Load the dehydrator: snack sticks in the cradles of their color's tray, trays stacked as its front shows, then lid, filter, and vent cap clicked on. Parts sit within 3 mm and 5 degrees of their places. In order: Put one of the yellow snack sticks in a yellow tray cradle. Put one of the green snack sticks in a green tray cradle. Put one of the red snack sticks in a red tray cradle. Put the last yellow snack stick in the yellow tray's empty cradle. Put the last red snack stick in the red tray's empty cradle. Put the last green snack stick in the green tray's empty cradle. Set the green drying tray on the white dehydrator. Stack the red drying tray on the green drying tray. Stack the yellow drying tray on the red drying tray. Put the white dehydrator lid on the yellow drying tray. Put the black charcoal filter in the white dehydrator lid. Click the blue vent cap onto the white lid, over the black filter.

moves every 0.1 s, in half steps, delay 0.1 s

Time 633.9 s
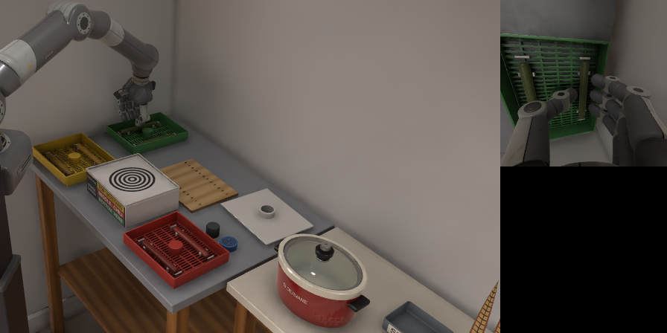C531 R421756743488597521436476573023t500476675i530522678m500522678r470522678e388639654

R552496490476500490500
R531508495480500497500
R512510496490500500500
hold
hold
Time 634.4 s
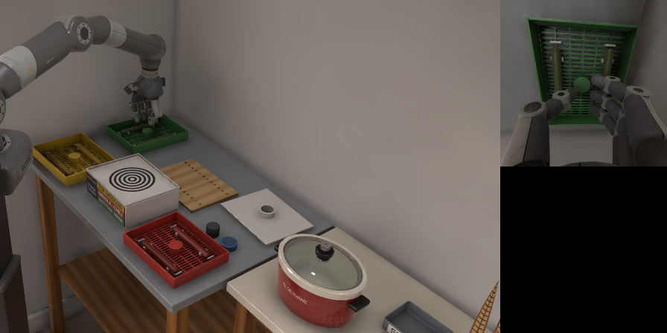C531 R432754741497600504435494576023t500476675i530522678m500522678r470522678e388651657

hold
Rt500499501i500501501r500501501
Rt500490504i500516505m500510503r500516505
Rt500469508i500551505m500532507r500550505
Rt500445504i500582491m500554504r500581491
Rt500445498i500583476m500555497r500583476
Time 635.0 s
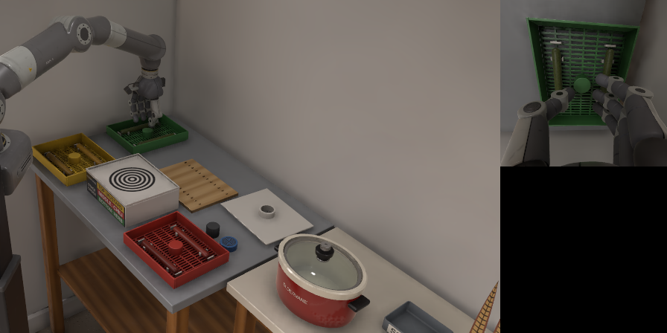C531 R432754740497600504435494576043t500467679i530539683m500533681r470539683e388651657

Rt500457493m500540493
hold
Rt500488496i500511491r500511491
Rt500494498
Rt500501499m500496500
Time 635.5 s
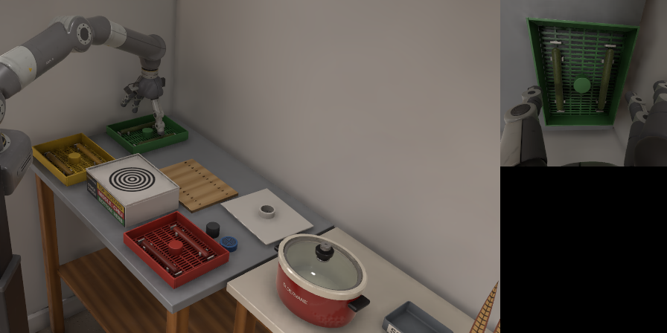C531 R432754740497600504435494576152t500409677i530622659m500590678r470623659e388651657

Rt500511499m500488500
Rm500488500
Rt500510499m500489499
Rt500508499m500489499
Rt500507500m500489500
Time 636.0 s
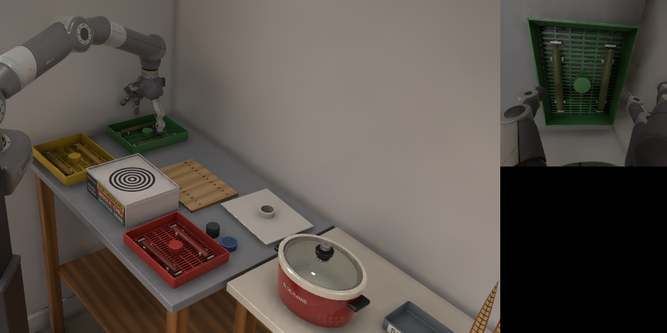C531 R432754740497600504435494576134t500420676i530624657m500577678r470625657e388651657

Rt500507500m500488500
Rt500507500m500487500
Rt500507500m500488500
Rt500508500m500488500
Rt500508499m500488500
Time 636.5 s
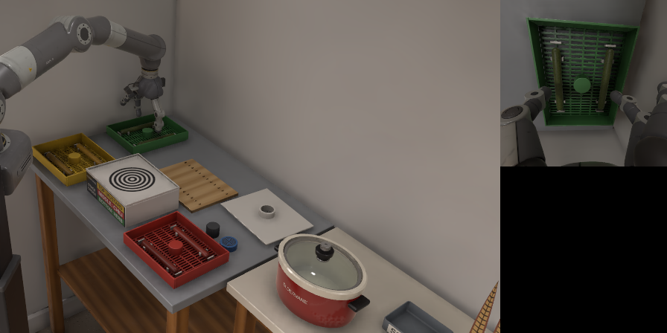C531 R432754740497600504435494576106t500430676i530624657m500559678r470625657e388651657

Rt500509500m500488500
Rt500509500m500488500
Rt500510500m500488500
Rt500510500m500489500
Rt500510500m500495500
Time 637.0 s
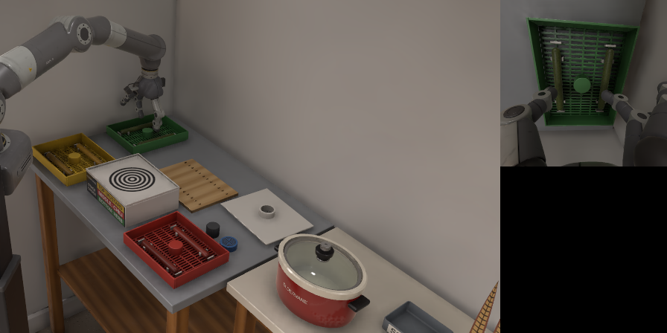C531 R432754740497600504435494576077t500441676i530624657m500541678r470625657e388651657

Rt500511500m500496500
Rt500512500
Rt500512500
Rt500503500
Rt500505499i500498502m500489498r500498502
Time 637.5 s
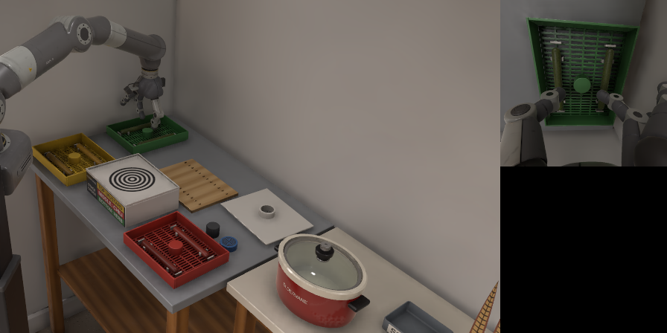C531 R432754740497600504435494576055t500456676i530624657m500535678r470625657e388651657

Rt500504500i500501500m500499500r500501500
Rt500505500m500501500
Rt500502500i500501500m500501500r500500499
R500502500t500502500m500503501
R500520500498500501500r500502498
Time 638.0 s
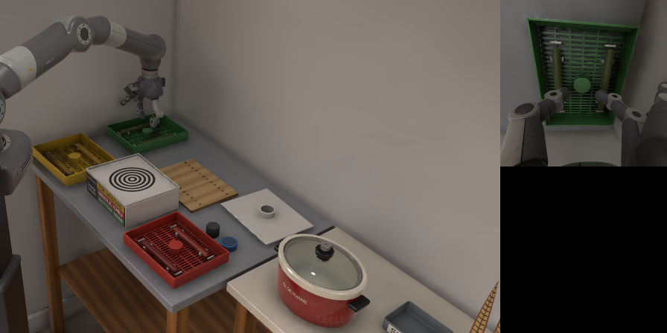C531 R432754740497600504435494576047t500462676i530625656m500532678r470624658e388651657

R500538500
R500544500i500501499
R500538500
R500530500
R500524500t500504500m500495500r500502498
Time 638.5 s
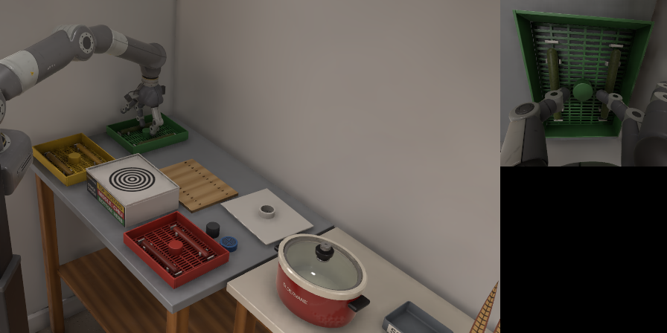C531 R432763740496600503435495576048t500463676i530623658m500534678r470623658e389658658

R499516498t500505500m500494500
R500506500t500505500
Rt500505500m500494500r500502498
Rt500505500m500494500
Rt500505500m500499499
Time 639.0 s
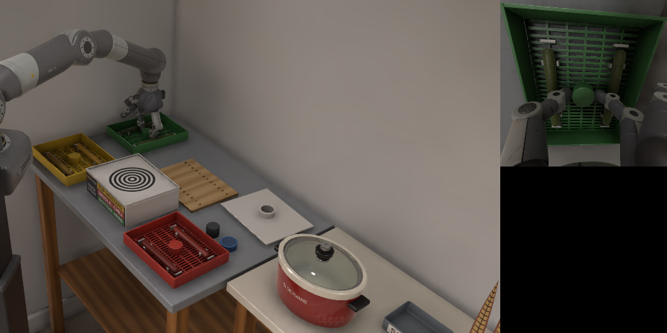C531 R432766740496600504435495576037t500468676i530623658m500528679r470622659e389661658

Rt500505499i500501499m500491497r500502498
Rt500514496i500498502m500476491r500499501
Rt500523491i500494505m500462483r500495504
Rt500525490i500491507m500460481r500492506
R500498500t500526490i500491507r500491507
R500488500500502500500i500494505r500492506
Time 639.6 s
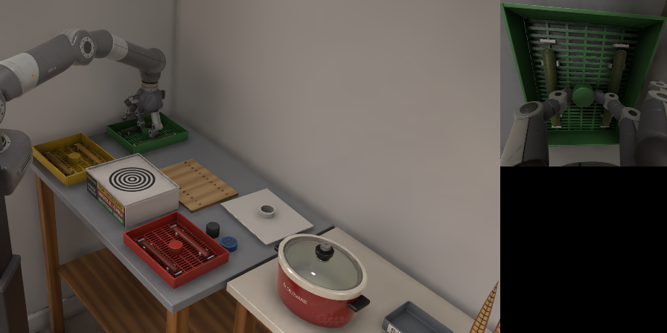C531 R432766740496600503435495576033t500470675i530614666m500526678r470615665e389661658

R500474500i500497502r500492505
R498458501r500495503
R499450498i500498501r500496502
R500452500i500497502r500494504
R500462500i500496502r500493504e488480501
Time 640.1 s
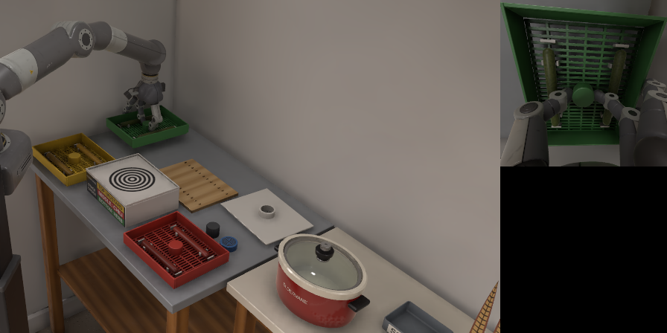C531 R432758740496600504436495576033t500470675i530609669m500526678r470608670e388655658

R500478500i500495503m500461482e491492504
Rr500495503e498498501
Ri500494503r500494503
R502496499
hold
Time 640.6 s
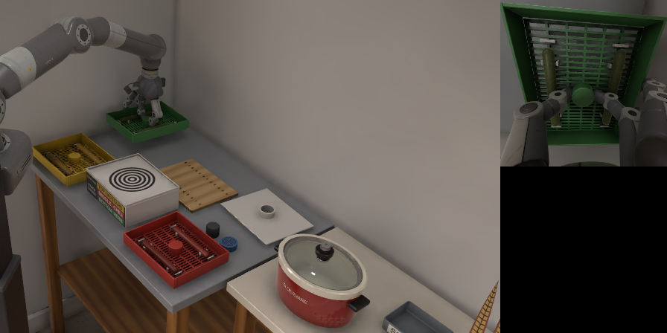C531 R432754740496600503436495576033t500470676i530607670m500526678r470607671e387652658

R500488497500504500500i500492504r500492504
R500478493500510500500
R500470480502516499500
R500468466502522499500i500491504m500463483r500491504
R500466448500528500500
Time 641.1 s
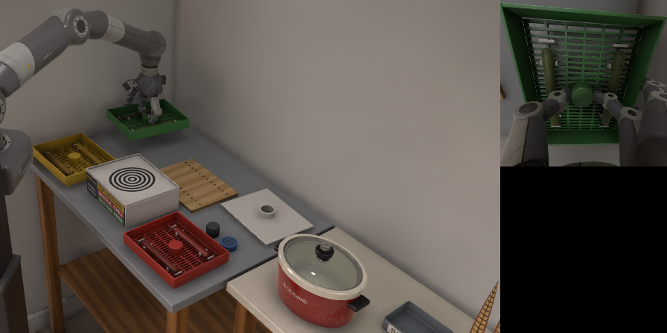C531 R432750737497600505443495582033t500469676i530605671m500525678r470605671e386646657

R499468434498532501500
R501472420498534501500
R503476412499534498500
R502478407499536498500
R501482406498536501500
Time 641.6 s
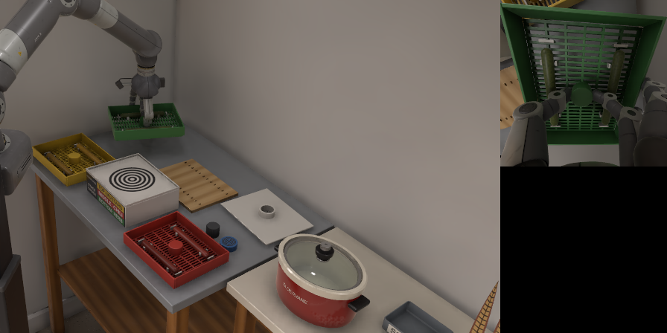C531 R432743717499600506472494596033t500468676i530604671m500524678r470604671e380623650

R501484403498536501500
R503486402498536501500e481448467
R503488402498534501500e482456469
R502492400498534501500
R502492400497536500500
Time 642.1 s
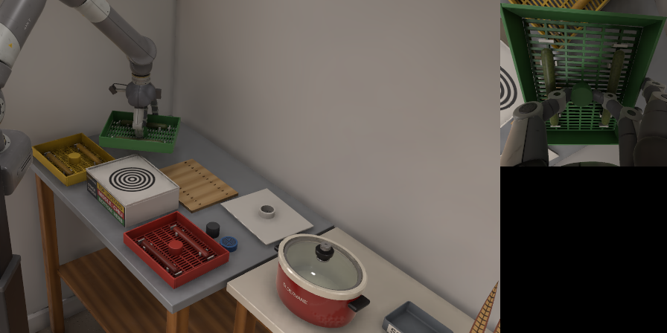C531 R433739690500600506506494600033t500468676i530604671m500524678r470604671e375607639

R502492400497536500500
R501494403498536501500
R501496403498536501500
R502498404498534501500
R502500407498534501500
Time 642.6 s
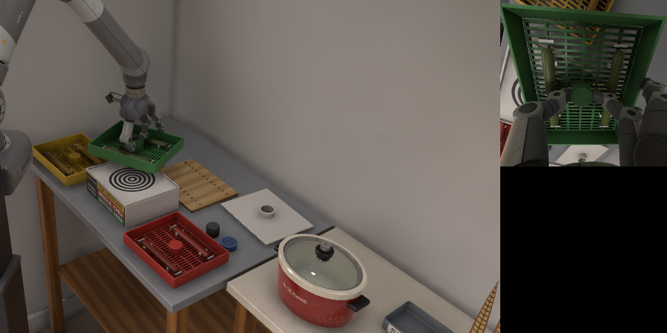C531 R434738662502600506540494591033t500468676i530604671m500524678r470604671e374596629

R503500412497536500500
R501502420497534500500e498488487
R502504432498532501500i500494504m500465484r500494504e500492490
R501504447500530500500e503496493
R501504464500524500500
